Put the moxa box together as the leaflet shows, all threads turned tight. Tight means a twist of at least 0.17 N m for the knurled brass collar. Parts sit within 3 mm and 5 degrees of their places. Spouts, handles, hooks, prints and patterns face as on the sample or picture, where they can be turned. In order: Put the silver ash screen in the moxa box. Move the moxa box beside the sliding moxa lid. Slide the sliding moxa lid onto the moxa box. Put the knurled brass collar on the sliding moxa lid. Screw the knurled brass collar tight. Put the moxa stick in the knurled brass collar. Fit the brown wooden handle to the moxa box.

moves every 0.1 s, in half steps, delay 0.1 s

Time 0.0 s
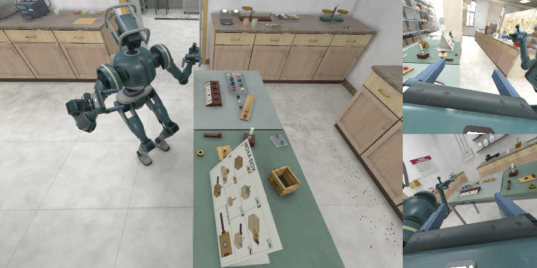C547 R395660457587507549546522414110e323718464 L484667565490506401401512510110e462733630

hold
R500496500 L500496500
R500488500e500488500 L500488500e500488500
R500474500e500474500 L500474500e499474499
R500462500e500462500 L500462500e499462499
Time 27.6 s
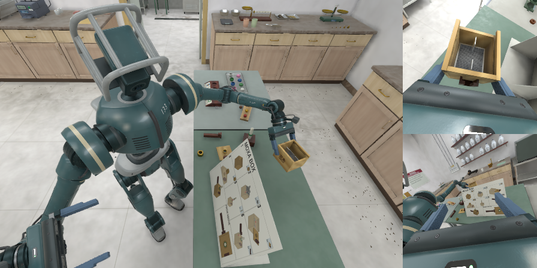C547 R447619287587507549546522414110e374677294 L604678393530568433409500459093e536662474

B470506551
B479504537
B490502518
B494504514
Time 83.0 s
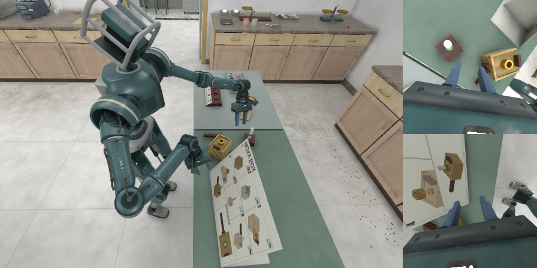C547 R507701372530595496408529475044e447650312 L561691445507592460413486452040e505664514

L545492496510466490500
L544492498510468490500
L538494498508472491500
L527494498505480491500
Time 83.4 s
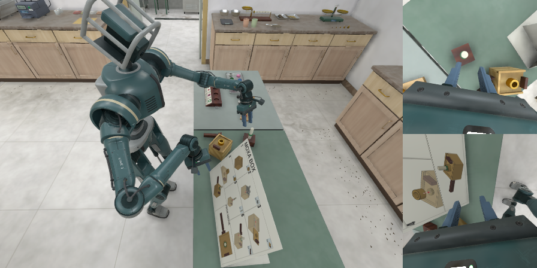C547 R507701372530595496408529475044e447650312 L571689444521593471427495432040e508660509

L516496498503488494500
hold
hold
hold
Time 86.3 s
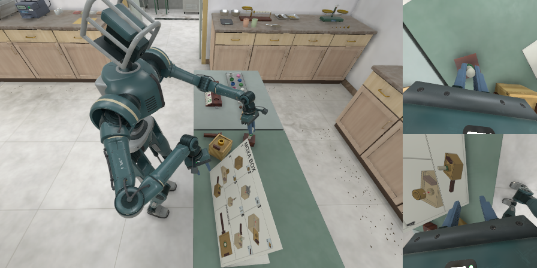C547 R507701372530595496408529475044e447650312 L578702441527593476434500425016e507663502

L496434499
L474430492500498500500
L450434485500496500500
R500500500 L427438477500492500500
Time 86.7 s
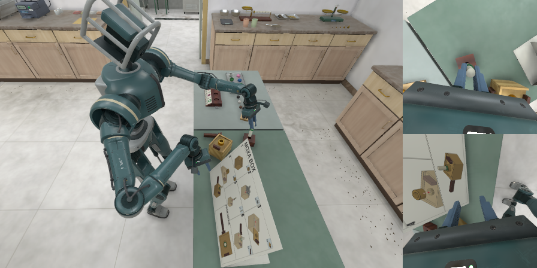C547 R507701371530595496408529475044e447650312 L576689441527593476435500424016e509659503

L413444475501492501500e496508501
L405456472501492501500e497510497
L398464468500492500500e503494506
L393478467500490500500e507476515
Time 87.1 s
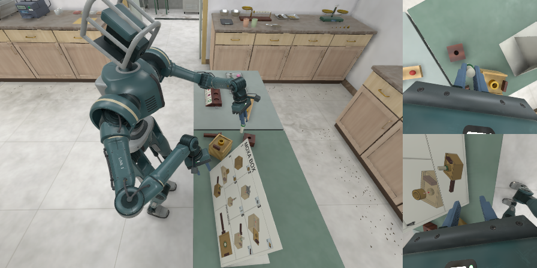C547 R507702371530595496408529475044e447650312 L560678435529593478439500421016e509660504

L392492468499490501500e510468513
L399504469500492503500e510472504
L409512473500494503500e508480494
L432510479499496501500e507482496
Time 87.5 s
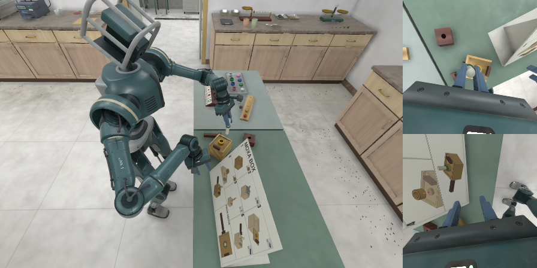C547 R507701372530595496408529475044e447650312 L538675428530593480444500417016e511655506

L457508487500496500500e508476500
L480504495
hold
hold
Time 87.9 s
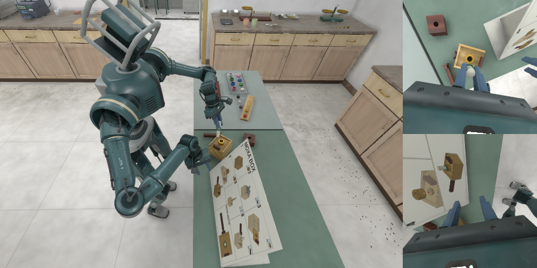C547 R507701372530595496408529475044e447650312 L528677425531593481447500415016e512650506

hold
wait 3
L506502494
L513504490
L515506487
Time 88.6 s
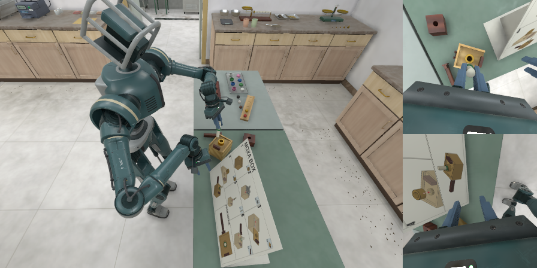C547 R507701372530595496408529475044e447650312 L528677425530593481447500416016e512651505

L515508487
L514508488499500499500
L513510490
L510512493
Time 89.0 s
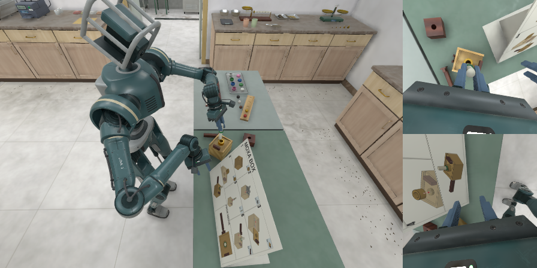C547 R507701371530595496408529475044e447650312 L531678422531593481447500415016e512651503

L507514496
L504512499
L500510500
L500508500
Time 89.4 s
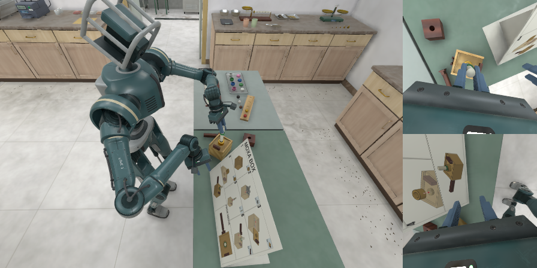C547 R507701371530595496408529475044e447650312 L533681421531593480447500415016e512652503

L500506500
hold
hold
L500514500
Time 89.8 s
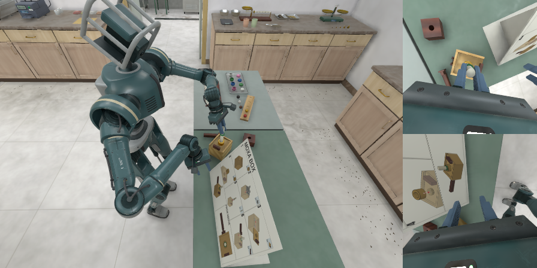C547 R507701372530595496408529475044e447650312 L533682421531593480447500415016e512652503

L499528499
L499544499
L500552500
L500552500499500501500
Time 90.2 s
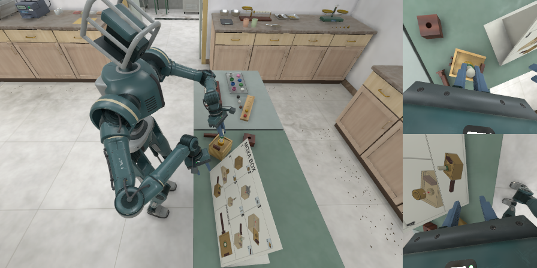C547 R507701372530595496408529475044e447650312 L533688421531593480447500415016e511655504

L500546500
L500536500
L500524500
L500514500
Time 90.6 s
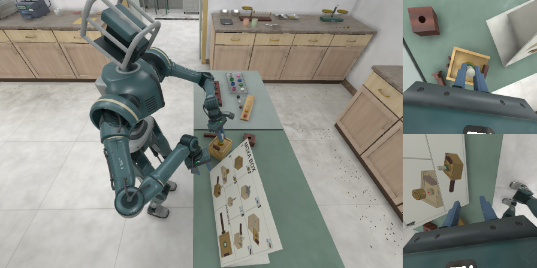C547 R507701372531595496408529475044e447650312 L533696421531593480447499415016e509659505

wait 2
L500508500
L500502500500500500524
hold
L500500500
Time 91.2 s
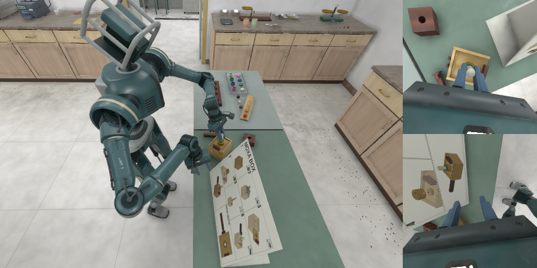C547 R507702371530595496408529475044e447650312 L533696421531593480447499415017e509659505

hold
hold
hold
L500498500
L497488503
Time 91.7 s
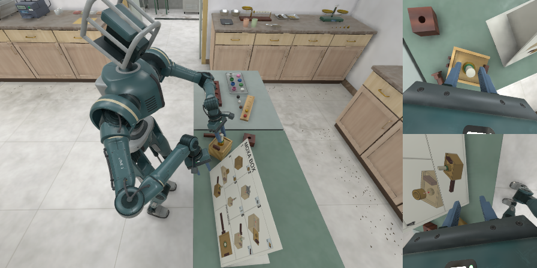C547 R507701372530595496408529475044e447650312 L533696421531593480447499415040e509659505

L490474507
L482456516499498501500
L475444529496492501497
L470456551490482504500
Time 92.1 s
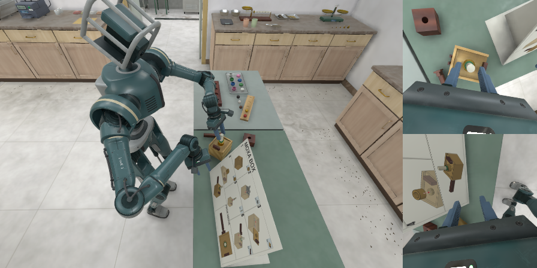C547 R507701371530595497408529475044e447650312 L531691423531593479447499415040e510657506

L467482571485474507500
L466500581482470510500
L468508583482468513500
L472518581485466513500
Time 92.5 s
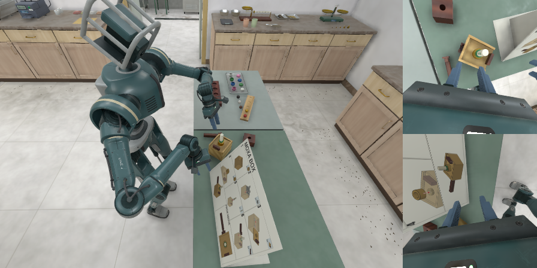C547 R507701372530595497408529475044e447650312 L524685436531592475462488408037e505658520

L477534575490466510500
L490564557503468506500
L505590532516472504500
L517598508524482501500
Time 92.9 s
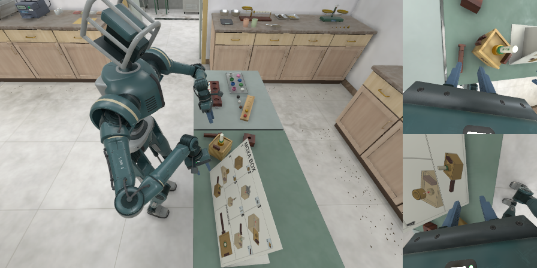C547 R507701372531595496408529475044e447650312 L519692451531592477486480403037e495662535

L522590491527490498500
L518564487521496498500
L513540490514498497500
L506518497
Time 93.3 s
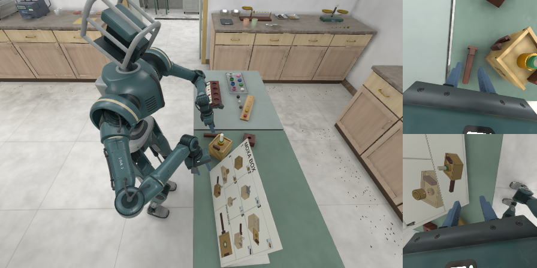C547 R507701371530595496408529475044e447650312 L523711451532595496495497400037e496668527

hold
hold
hold
hold
L504508499
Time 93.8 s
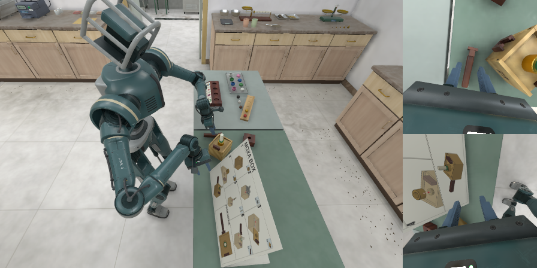C547 R507701372530595496408529475044e447650312 L524713451533594498496500400037e497669525

L508518500
L511528500501498501500
L513534501
L513536498
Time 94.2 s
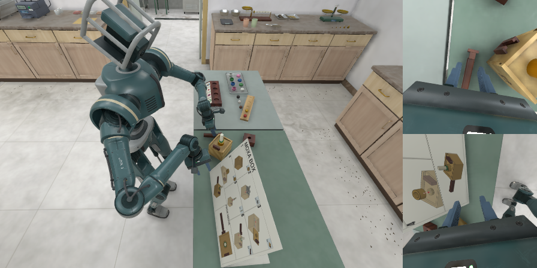C547 R507701372530595496408529475044e447650312 L526717451532595499496500400037e496670525

L511534500
L510528498
L507522498
hold
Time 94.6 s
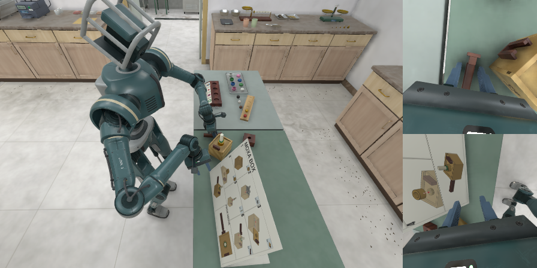C547 R507701372530595496408529475044e447650312 L528724451532595499497500400037e495672524

L501504501
L501502501500500500473
hold
hold
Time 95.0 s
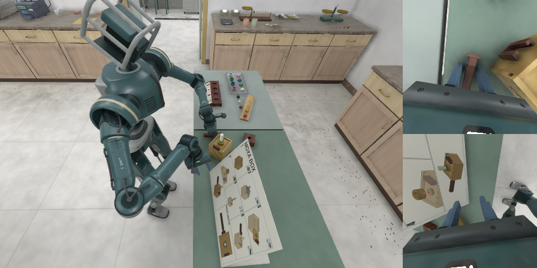C547 R507701371531595496408529475044e447650312 L528724451532595499496500400029e495672524

hold
hold
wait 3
L501496501500504500500
L503490500500510500500
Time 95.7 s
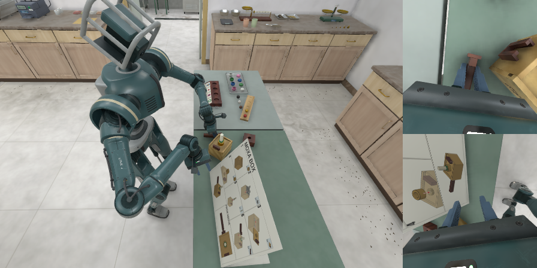C547 R507701371530595497408529475044e447650312 L528724451532595499496500400018e495672524

L508480497500520500500
L511470494500528500500
L515466493499534501500
L517466494500538503500
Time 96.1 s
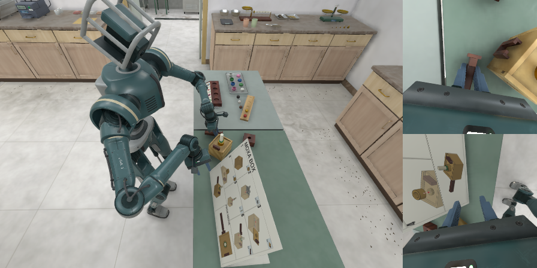C547 R507701371530595496408529475044e447650312 L530720450532595494480500402018e496670526

L520470497501538501500
L520476497501538501500
L520480497501540501500
L520484497503540503500
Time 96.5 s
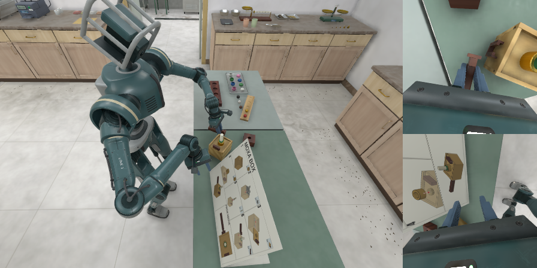C547 R507701371530595496408529475044e447650312 L534714449527595486454500411018e498664528

L521486498501538501500
L520488500501538501500
L520488500500540503500
L521490498500540503500
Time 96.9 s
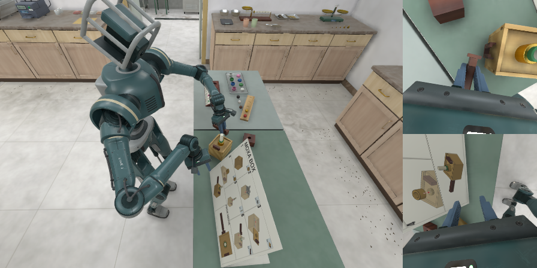C547 R507701372530595496408529475044e447650312 L538711449521596480431500427018e500660529

L521490498500538500500
L518490498500538500500
L514492497500540500500
L513492496500540500500
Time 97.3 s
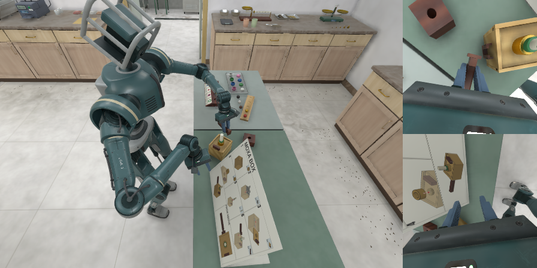C547 R507701372530595496408529475044e447650312 L543709448514596474414499449018e501657529

L513494496501540499500
L511494497501538499500
L507496496501538501500
L507496496501538501500
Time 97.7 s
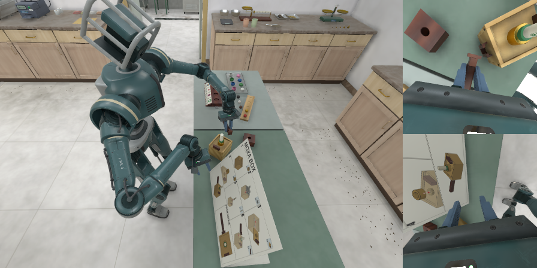C547 R507701371530595496408529475044e447650312 L545707448507596472403500475018e503655528

L507496493500540500500
L506496494500540500500
L504498493500540500500
L503498494500538500500
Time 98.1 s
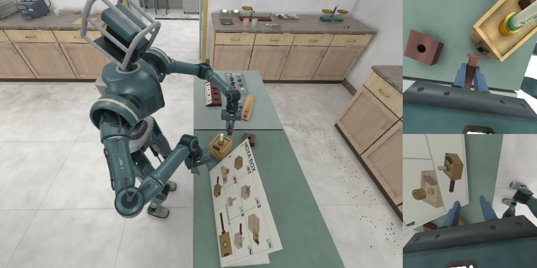C547 R507701372530595496408529475044e447650312 L546707446499596471400500504018e505654524

L501498493499538501500
L501498493499540501500
L501500493499540501500
L501500493499538501500
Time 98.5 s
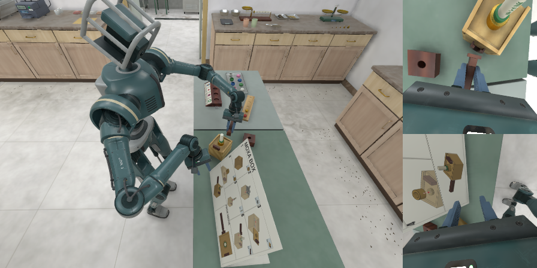C547 R507701372530595496408529475044e447650312 L547706445490595472405499532018e507653520

L500500494499536501500
L501500493496532501500
L500500494497522500500
L500498497497514500500
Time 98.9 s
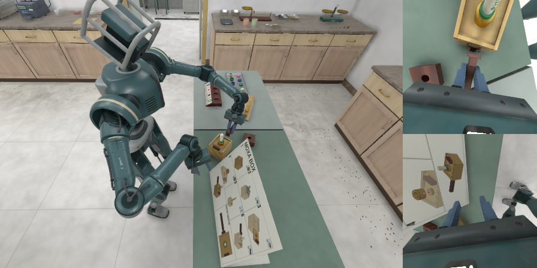C547 R507701371530595496408529475044e447650312 L547707443482595473416500554018e509653516

hold
L500500500500502500500
hold
hold
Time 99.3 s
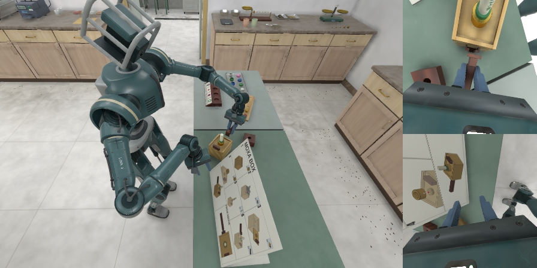C547 R507701372530595496408529475044e447650312 L547706443481595473418500558018e509653515

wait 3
L497500494497500497500
L494500489494500492500
L493502487490500487500
L491502486490498487500
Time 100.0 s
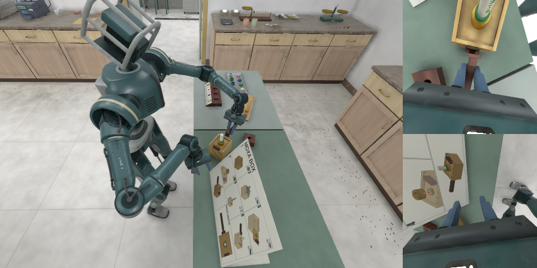C547 R507701371530595496408529475044e447650312 L546707442484595472418503558018e509653516

L491504486490498490500
L493504487491500492500
L494504492494500492500
L497504494496500493500
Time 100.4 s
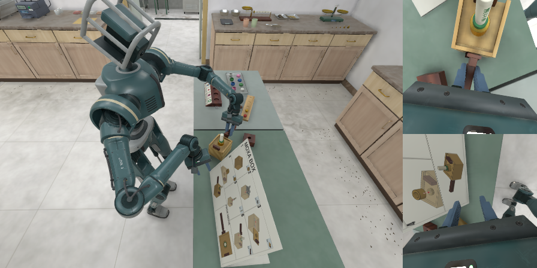C547 R507701371530595497408529475044e447650312 L545707439492593465419514556018e507655519

L497508497
L499510499
hold
L499504501
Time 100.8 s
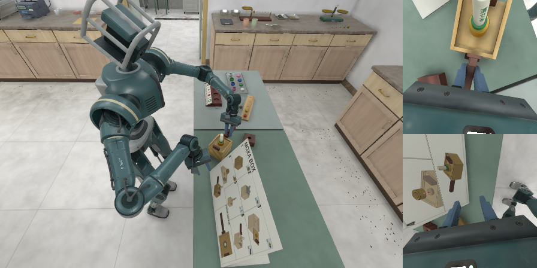C547 R507701372530595496408529475044e447650312 L544709439494593463419517556018e506656521

L499506501503500503500
L497506503504500507500
L499508501509500511500
L499508501512500514500
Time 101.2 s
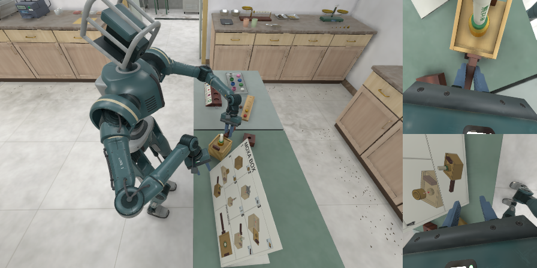C547 R507701372531595496408529475044e447650312 L544709439492593464419515556018e506656520

L500508500514500517500
L500508500513500515500
L501508501509500508500
hold
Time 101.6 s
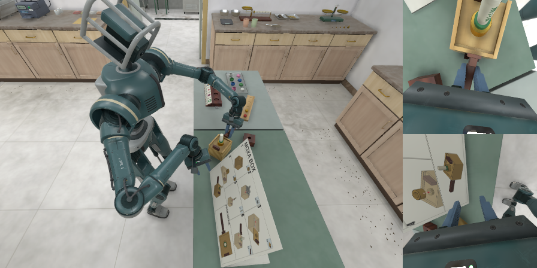C547 R507701371531595496408529475044e447650312 L544709439482594471418502557018e509655514

hold
L500512503503500500500
L500516503
L500520503
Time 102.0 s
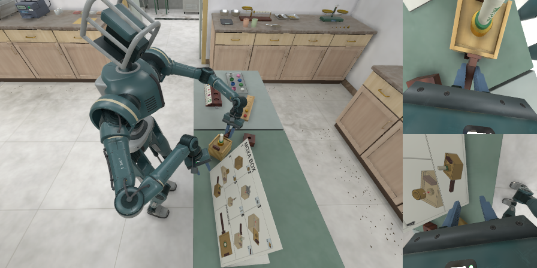C547 R507701372531595496408529475044e447650312 L544710438481594472418500557018e509655513

L500522503
L500522503
hold
hold
L499510501503500500500
